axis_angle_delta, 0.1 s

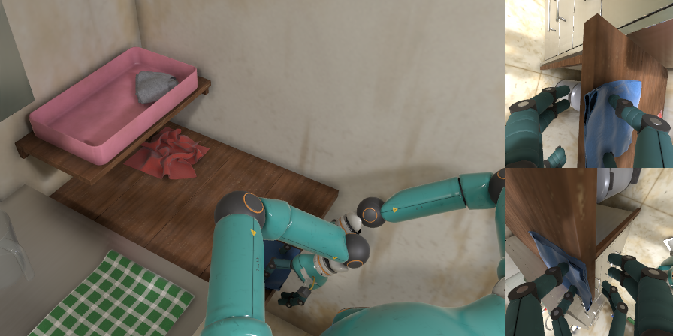R 485 -24 811, 12 73 -67, -55 -51 -65, 57, tips 0 -38 146, 12 36 147, -12 36 147. L 424 47 811, 28 62 -74, 56 52 65, 56, tips 0 38 145, 12 -35 147, -12 -36 146. Base. Camera -221 311 1848, 70 -22 -68, -28 -96 2

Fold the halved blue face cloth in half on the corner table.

right position: -0.2 -0.3 0.8; rotation: -0.64 0.77 -0.04 0.8; gripper: 5.1; thumb: 0.0 0.5 0.0; index: 0.0 0.0 0.0; middle: 0.0 0.0 0.0
left position: 0.0 -0.3 1.1; rotation: -0.76 0.65 -0.03 0.2; gripper: 5.5; thumb: 0.0 -0.1 0.0; index: 0.0 0.0 0.0; middle: 0.0 0.0 0.0
base: 0.0 0.0 0.0
